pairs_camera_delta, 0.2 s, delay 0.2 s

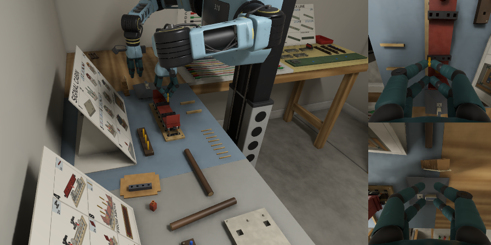R -225 -229 1152, -4 81 58, -37 -55 75, 15, tips 19 -16 131, 19 16 131, -19 15 131, -19 -16 131. L -73 -124 1028, -2 84 54, -94 17 -30, 1, tips 19 8 131, 19 -9 131, -19 -5 131, -19 7 130. Base. Camera 588, 4 -82 -58

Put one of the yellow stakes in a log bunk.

R: position x=+0 y=+0 z=+0 grip=+1 index index_x=+0 index_y=+0 index_z=+0 middle middle_x=+0 middle_y=+0 middle_z=+0 ring ring_x=+0 ring_y=+0 ring_z=+0 | L: position x=+0 y=+6 z=+4 grip=-1 thumb thumb_x=+0 thumb_y=-5 thumb_z=-2 index index_x=+0 index_y=+8 index_z=-4 middle middle_x=+0 middle_y=+7 middle_z=-3 ring ring_x=+0 ring_y=-6 ring_z=-3 | base forward=+0 left=+0 turn_left=+0.0
